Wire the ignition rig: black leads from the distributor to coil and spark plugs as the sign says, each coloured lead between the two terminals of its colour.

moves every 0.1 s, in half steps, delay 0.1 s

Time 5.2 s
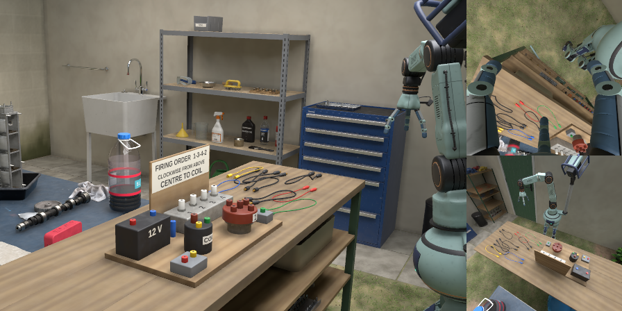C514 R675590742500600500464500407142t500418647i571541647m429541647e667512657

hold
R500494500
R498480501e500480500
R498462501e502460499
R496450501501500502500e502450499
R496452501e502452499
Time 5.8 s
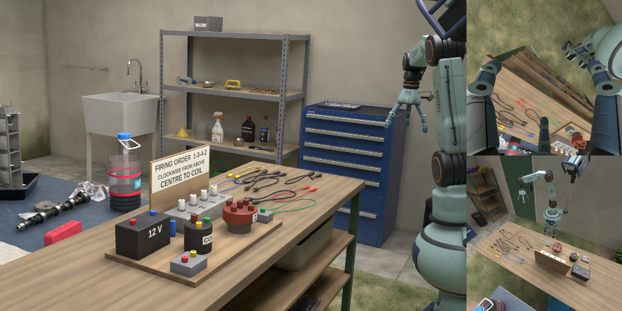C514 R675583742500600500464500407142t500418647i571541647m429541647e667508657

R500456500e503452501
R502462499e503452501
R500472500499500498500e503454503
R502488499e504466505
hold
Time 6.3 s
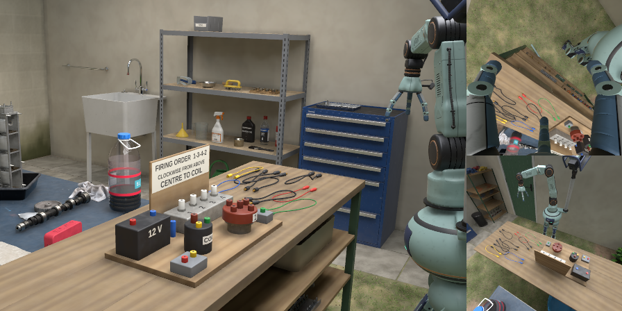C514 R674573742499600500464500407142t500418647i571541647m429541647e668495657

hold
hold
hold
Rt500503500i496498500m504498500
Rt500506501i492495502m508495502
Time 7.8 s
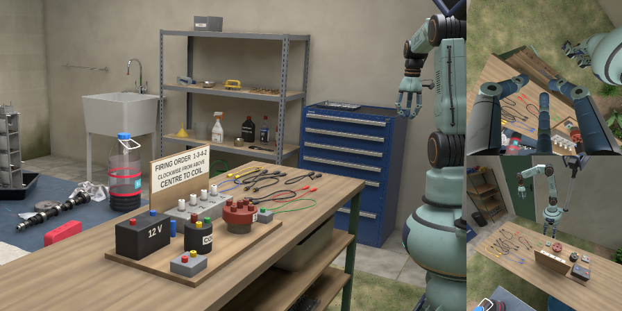C514 R675573742500600500464500407026t500465647i512507648m488507648e668493657

hold
B507504496
B518511489
B530519481
B540525475
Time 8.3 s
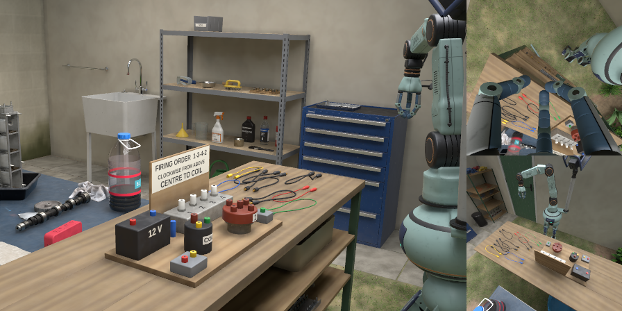C514 R673573741499600500462500407020t500466647i509505647m491505647e665493657

B547529472
B550530470
B548528471
B543525474
B533520479
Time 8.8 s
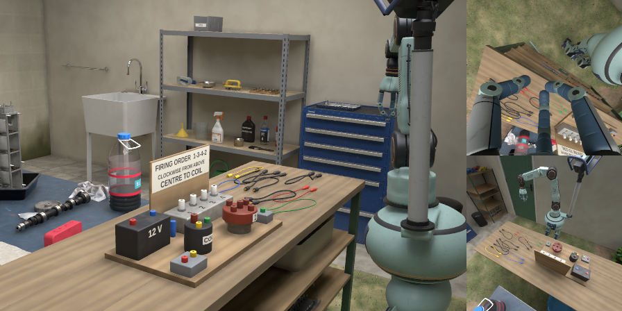C514 R652573735500600500452500412020t500466647i509505647m491505647e638493653

B523514485
R506500500500500500500 B510506494
hold
hold
hold
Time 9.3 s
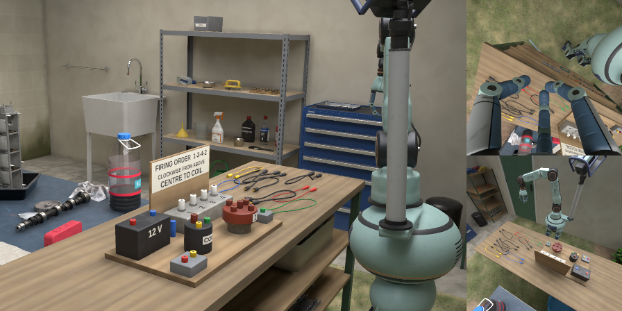C514 R647573734500600500449500414020t500466647i509505647m491505647e627493652

hold
hold
hold
hold
R472512500496510501500
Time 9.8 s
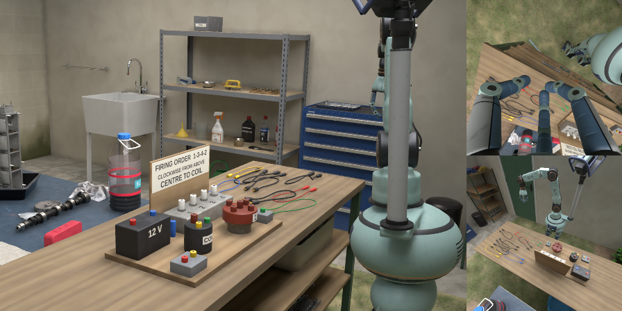C514 R647573734500600500449500414020t500466647i509505647m491505647e627493652

R441524502494524500500
R420534503491536499500
R411538502489546498500
R411540502490550497500
R417536502492552495500
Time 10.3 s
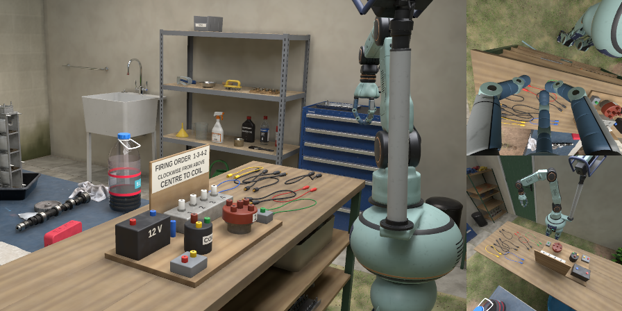C514 R629581735500600493426495433020t500466647i509505647m491505647e624494656

R423532500492552495500
R428530502493550494500
R431530503495552493500
R434528502496552491500
R438526500496550491500
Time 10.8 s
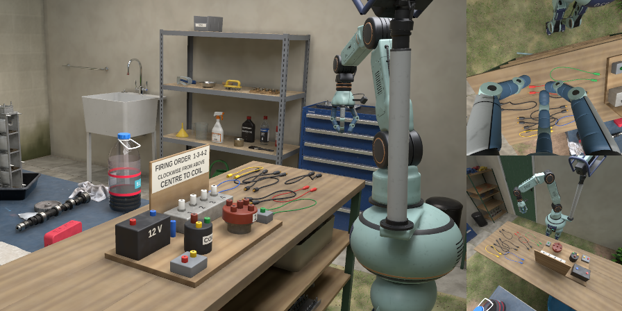C514 R608590735502599486403499476020t500466647i509505647m491505647e619497663

R438526500496552491500
R441526502498552490500
R444526500500552489500
R444524500500550489500
R444524500500552489500
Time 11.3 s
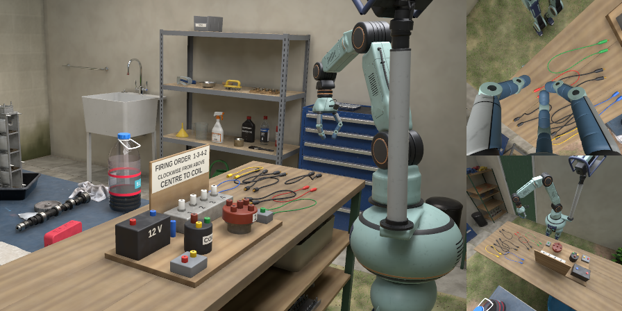C514 R592597736505598483403509524020t500466647i509505647m491505647e612501670

R447524501502552489500
R447522501502552489500
R447522501503550490500
R449522501503550490500
R449524501504550488500
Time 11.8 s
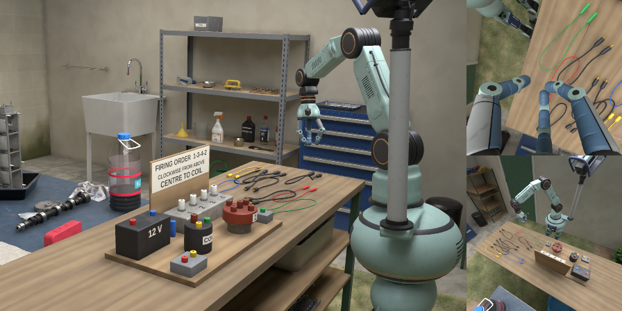C514 R577603736507598481427518566020t500466647i509505647m491505646e605506675

R449522501504550488500
R451522500505550490500
R451522500507552491500
R451520502507552491500
R451522500505552490500
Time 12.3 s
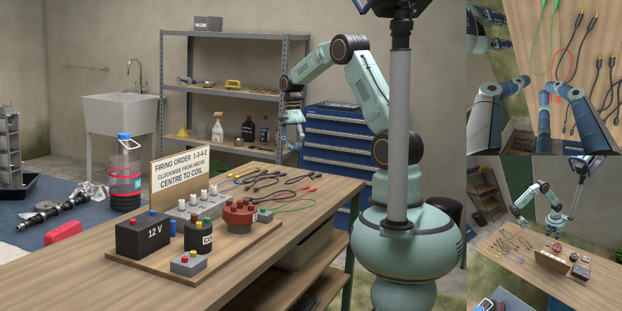C514 R564609736509598482469520593020t500466647i509505647m491505646e598511679

R449522501505550492500
R449522502507550491500
R451520500507550491500
R451520500507552491500
R451522500508550493500
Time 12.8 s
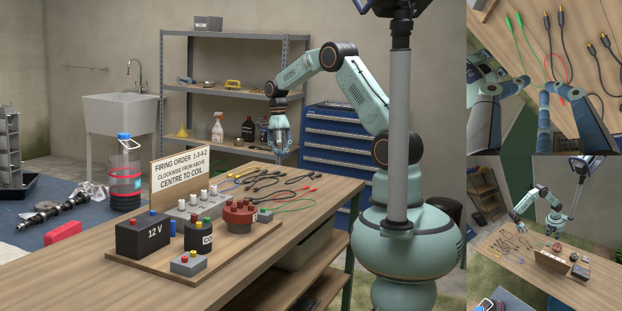C514 R550615736510598483518515597020t500466647i509505647m491505647e590518682

R451522500508550493500
R451522500508550493500
R449522501509550495500
R449522501509552495500
R447522501509552495500
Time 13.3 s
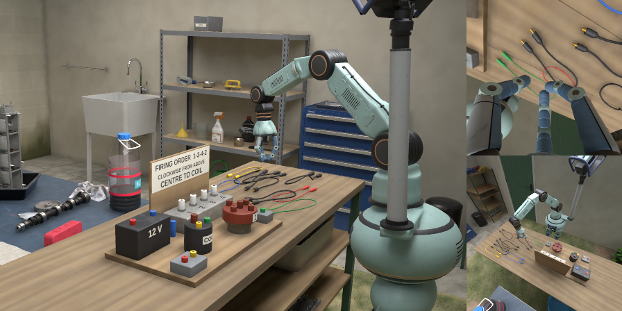C514 R536621737509599485562506578020t500466647i509505647m491505646e582525685

R447524501507550497500
R446524499507550497500
R444524500509552496500
R444524500510552498500
R442526501508550499500
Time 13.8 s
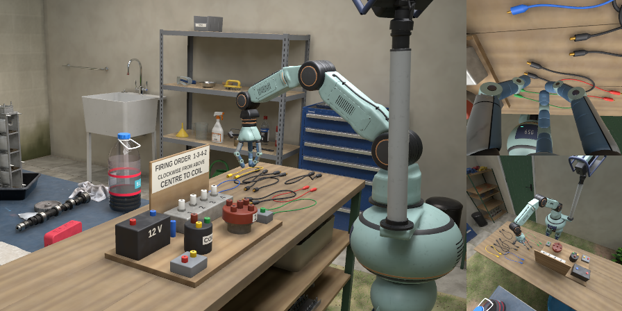C514 R520627737507599489592498540020t500466647i509505647m491505646e573534686

R440528500506552500500
R440532500507552502500
R438532500508550503500
R434538500508552503500
R435540499508550503500
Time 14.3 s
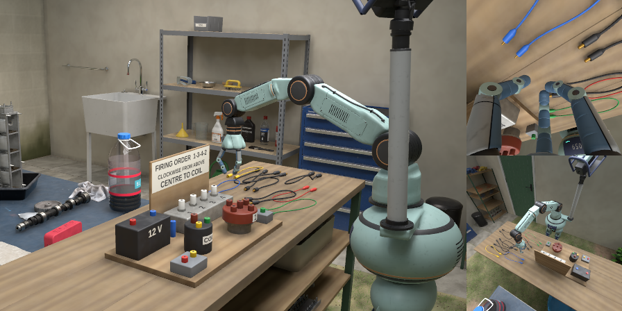C514 R503636738502600493600497492020t500466647i509505647m491505646e565547687

R440546500506546504500
R453546501504538505500
R472548500501524504500
R489542500500512500500
R497526499
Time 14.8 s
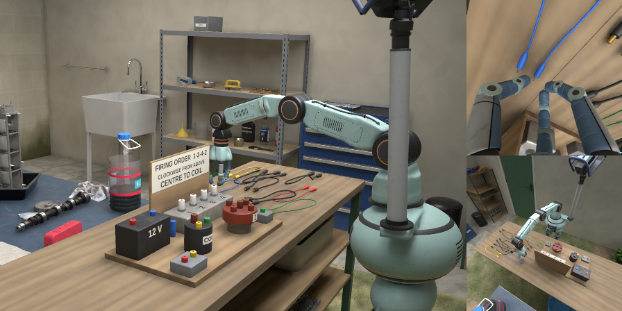C514 R491648738498600497591500459020t500466647i509505647m491505647e558564687

hold
R500500500
hold
hold
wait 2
R501510504
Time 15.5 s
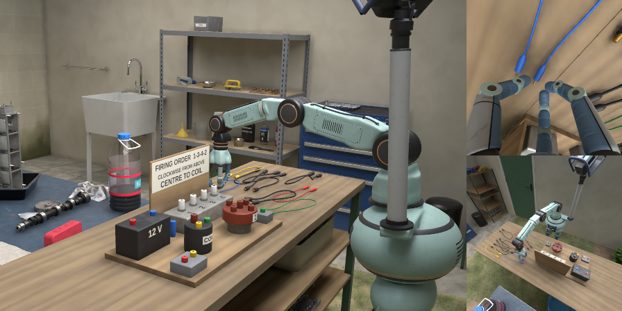C514 R491650738499600497591500458020t500466647i509505647m491505647e557567687

R503522507500498500500
R502532510
R501534508502498499500
R501530504502496499500
R501522502
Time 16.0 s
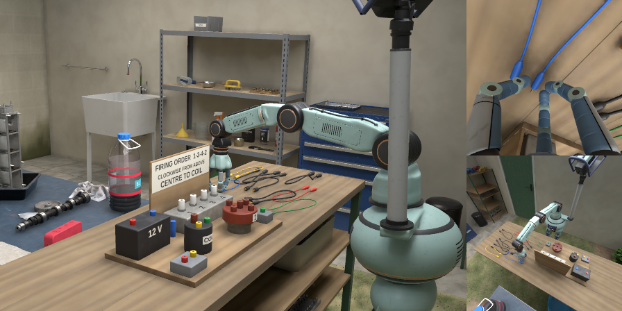C514 R491656739499600497591500459020t500466647i509505647m491505646e557572688

hold
R500504500
hold
hold
hold
hold
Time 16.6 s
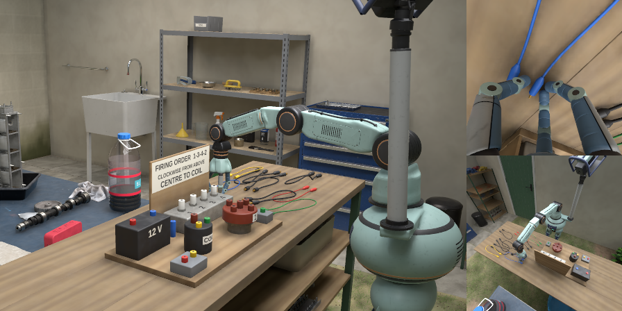C514 R491659740499600497592500460020t500466647i509505647m491505646e557574688

hold
R500502500t500505500i496498500m504498500
R501506502
Rt500505500i496498500m504498500
R500504500t500505500i497498500
Rt500505500
Rt500505500
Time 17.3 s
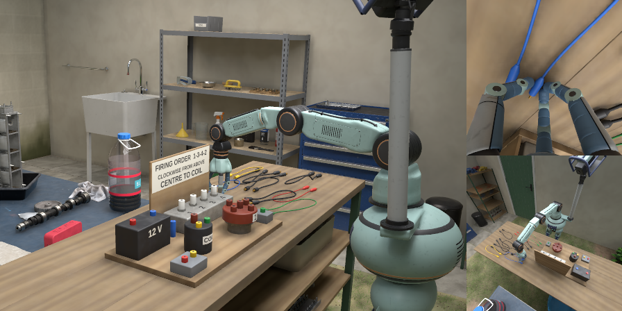C514 R491659740499600497592500460012t500473647i506503647m493503648e557574689

Rt500505500
Rt500504498i493496496m508496496
Rt500512495i483490489m518491489
Rt500519491i475486480m526486480
Rt500520490i473485477m528485477
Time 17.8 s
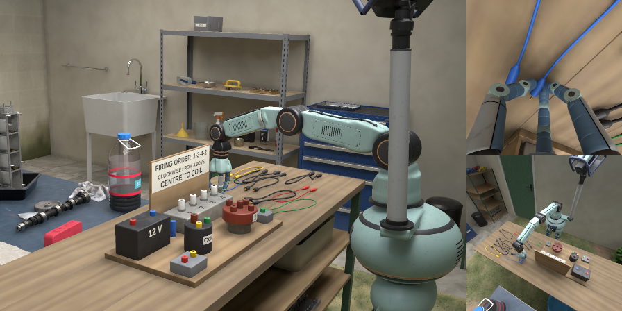C514 R491660740499600497592500460007t500478646i505502647m494502647e557574689

Rt500520490i472485477m528485477
hold
Ri473485478
R500500500
R500474500501500502500
R500442500501498504500
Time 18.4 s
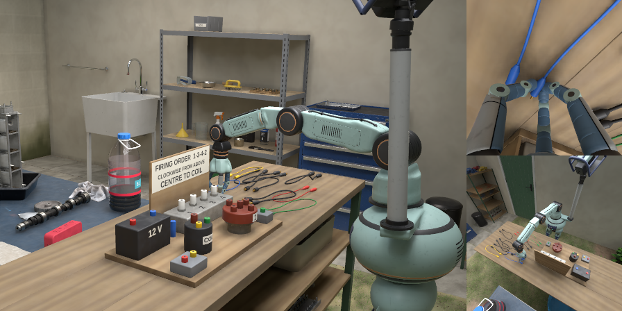C514 R491659740499600497592500460006t500478646i505502647m495502647e557574689

R500408500501494508500
R500392500500488511500
R498380501501486513500
R498382501501486513500
R497382499502486516500
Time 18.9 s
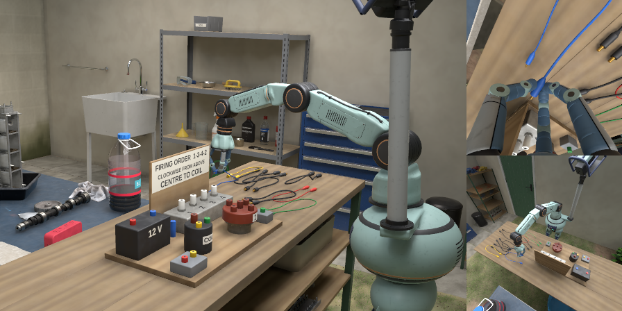C514 R491632740490599498595509469006t500478646i505502647m495502647e561554686

R498384501505484518500
R496384501507482517500
R494384500507482519500
R492386501508482521500
R494386502509482522500
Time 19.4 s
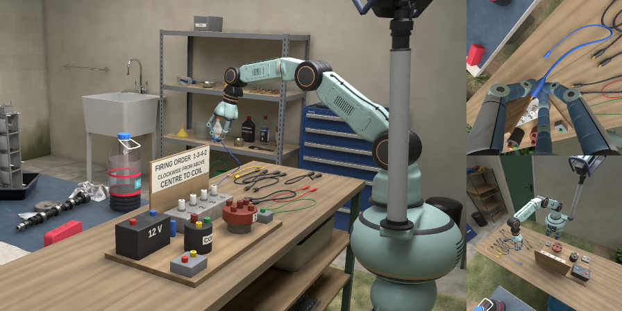C514 R489600740473596501595527485006t500478646i505502647m495502647e570534682

R494384502511480522500
R493382503513478523500
R492386501515478522500
R492382501518478523500
R492384501520478524500
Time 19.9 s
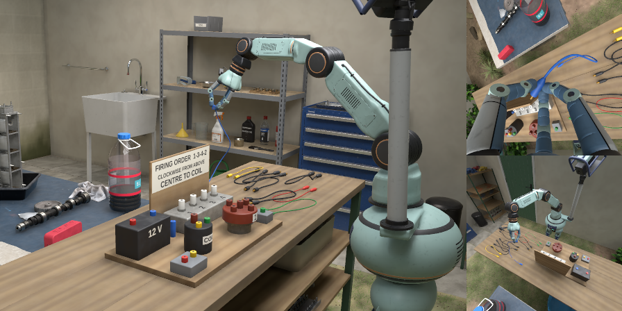C514 R487567740453588505588547508006t500478646i505502647m495502647e578523678

R494386502520478524500
R497384499522478524500
R500388496523478521500
R515390488522480519500
R533396481520480518500
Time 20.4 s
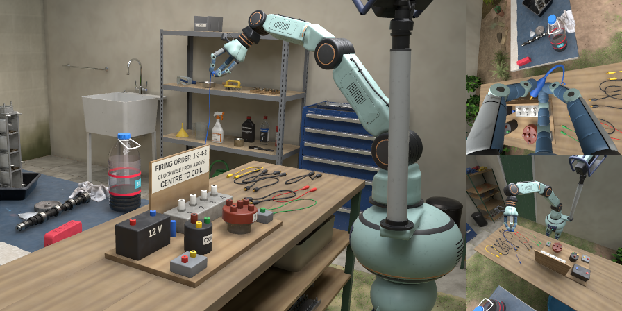C514 R486536740434574510572559537006t500478646i505502647m495502647e584515674

R558410467516482513500
R577432455512484508500
R590458446508486503500
R595480440504486500500
R589496431502484499500
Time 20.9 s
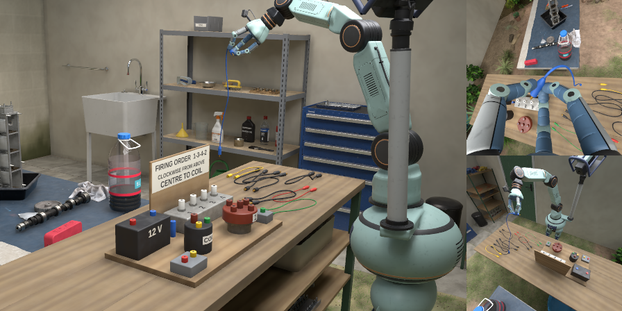C514 R505517728426567508559559555006t500478646i505502647m494502647e601500661

R578504418502482499500
R551510405503478501500
R525512394504472505500
R496516390505466507500
R474518394505460507500
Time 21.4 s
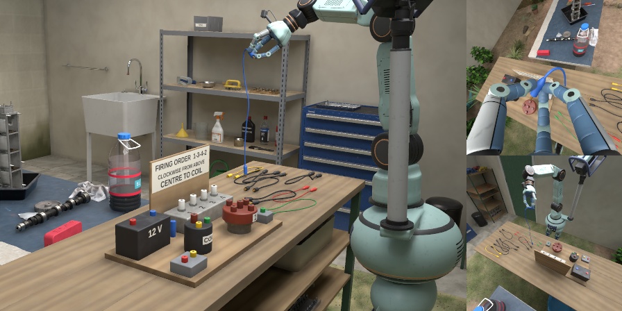C514 R519518702423564495544558568006t500478646i505502647m494502647e619492639

R455518395504456509500
R446518399504456511500
R441520403505458513500
R439518404504458516500
R438518402502456516500
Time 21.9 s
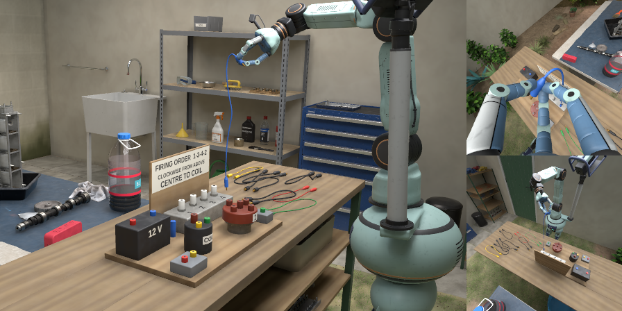C514 R506523674424557468508556582006t500478646i505502647m494502647e620491637

R438520402502458516500
R438520402503460518500
R440520401502462521500
R440518401502462521500
R438518400500464522500
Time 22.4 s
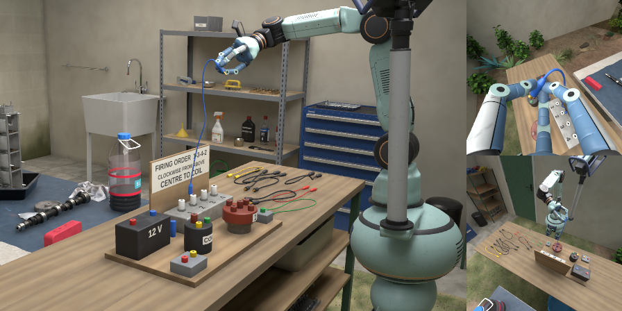C514 R490528646432546443468552580006t500478646i505502647m494502647e611493641

R435520399500466523500
R438520400500468523500
R438520400499470524500
R438520402499470526500
R439520399500472528500
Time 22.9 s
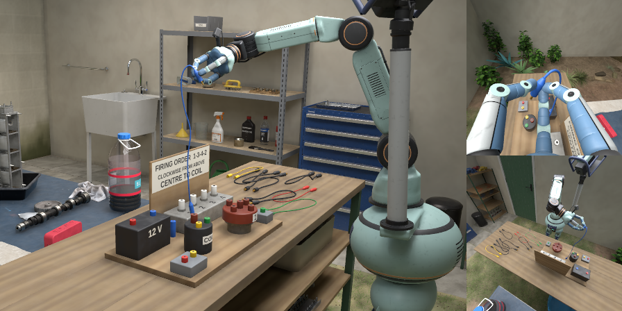C514 R474532618444533424436540565006t500478646i505502647m494502647e594499643

R439520397498474529500
R439520399496478529500
R439522399497478531500
R439522397497480531500
R437524398496482534500
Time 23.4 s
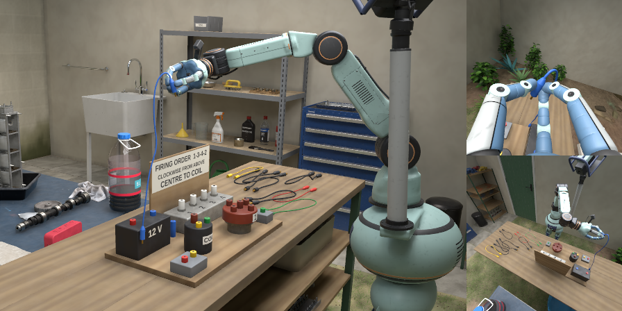C514 R458537591456519412414519547006t500478646i505502647m494502647e573510639

R440528401496484534500
R443538402496486534500
R447554407494488530500
R453570422495492526500
R470592450495496515500
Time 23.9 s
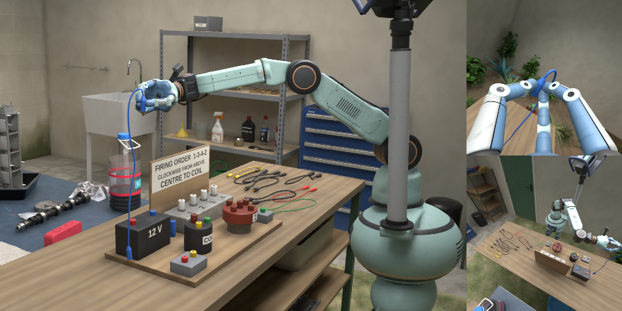C514 R443547565465505406406493534006t500478646i505502647m494502647e552532629

R487606484495502504500
R500606522499508496500
R505598552501512491500
R509586574501514491500
R510580586502516493500
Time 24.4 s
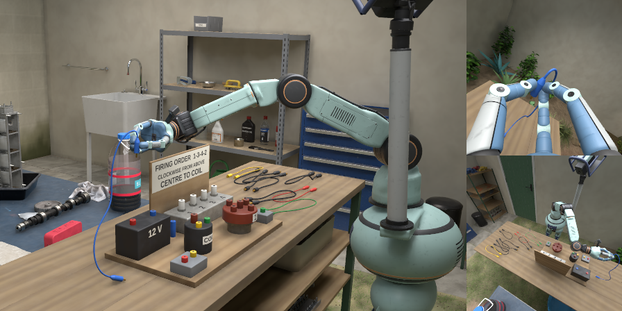C514 R440574568460503408408494540006t500478646i505502647m494502647e546542629

R512570592502518493500
R513562594504518494500
R513564596504520494500
R513566594502520495500
R510574586505518496500
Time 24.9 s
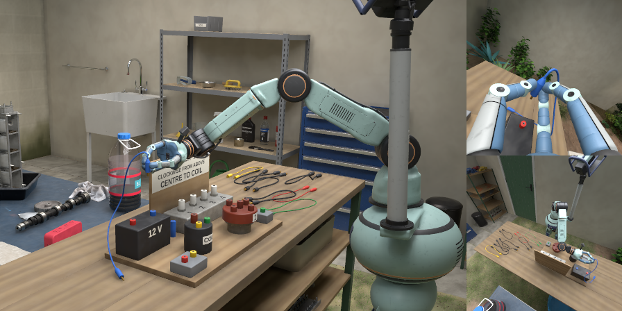C514 R443593594444507417417498556006t500478646i505502647m494502647e548539639

R509580574504516494500
R508582553502512495500
R503580531502506495500
R501568513502504493500
R501550502500502494500
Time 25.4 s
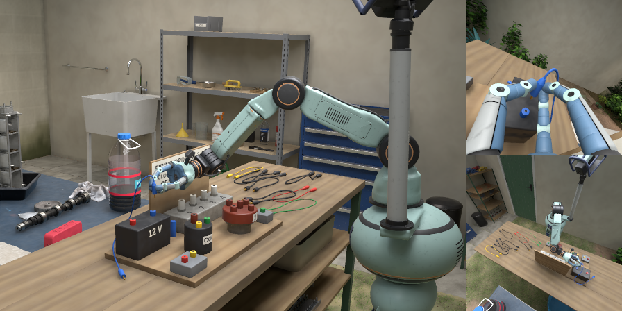C514 R445615610436512424424500564006t500478646i505502647m494502647e546546647

R501526497
hold
hold
hold
R500500500
hold
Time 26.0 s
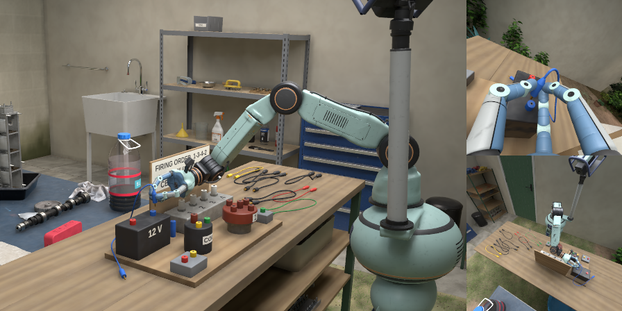C514 R445620609436513424424502565006t500478646i505502647m494502647e544550647

hold
R493506505
R490512506499500503500
R491514505
R496514501499500503500
hold
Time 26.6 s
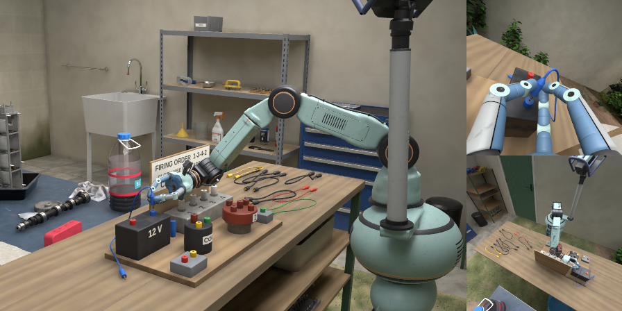C514 R443622610436511424424501565006t500478646i505502647m494502647e543553648

hold
hold
R500502500
R499506498
R497510499
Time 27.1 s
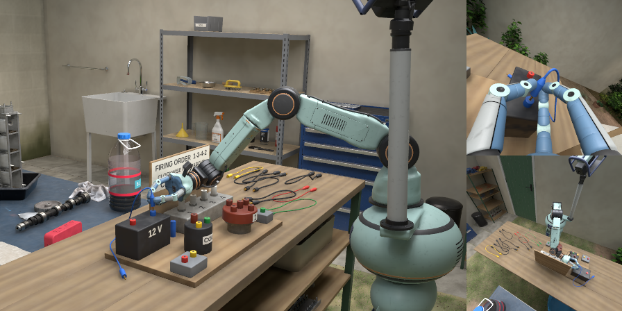C514 R443623610436511424424501565006t500478646i505502647m494502647e543554648

R500510500
R503510503
R503512503
R501510504
R501506502
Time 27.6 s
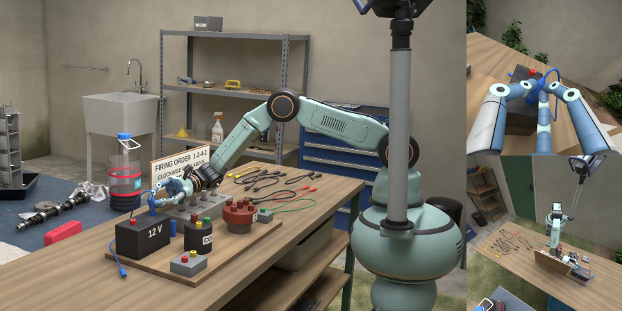C514 R444626610436511424424501565005t500478646i505501647m495502647e542556648

hold
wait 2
Rt500529483i464480463m536480463
R501506502t500533479i460478455m540478455
R501510504t500533478i459478454m540478454
R501514504t500533478
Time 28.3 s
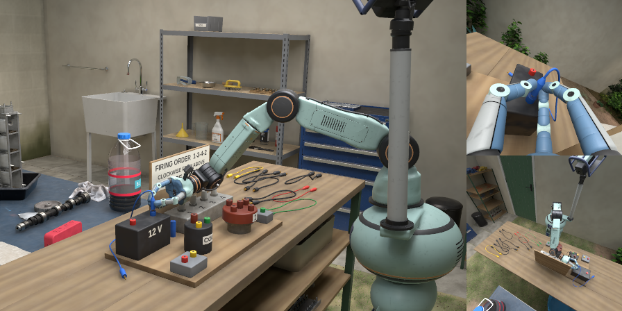C514 R444626611436510424424501565005t500479645i505501647m496501646e542556648

R499516503i459478453
R499520503
R499522503
R499520503
R501520502
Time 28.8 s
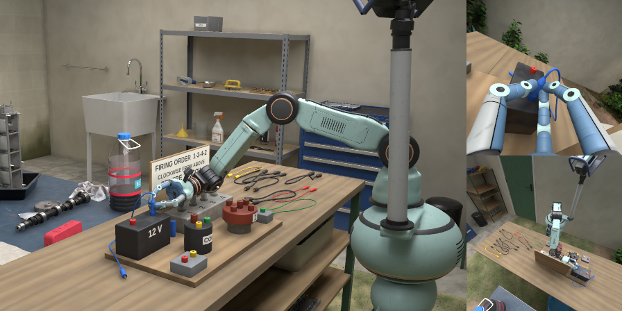C514 R444627611436510424424501565004t500479645i505501647m496501646e542558649

hold
hold
R501512502t500532479
R499506503
hold
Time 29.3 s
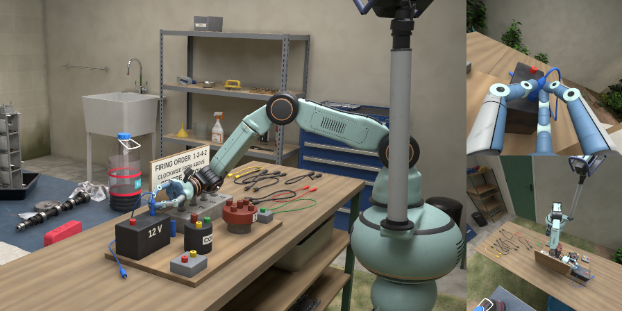C514 R444628611436510424424501565004t500480645i506501647m496501646e542558649

hold
Rt500516491i470485473m527485475
Rt500482499i503504500m495504500
Rt500483498
R502506499t500482498m496504501
Rt500494501m495504502
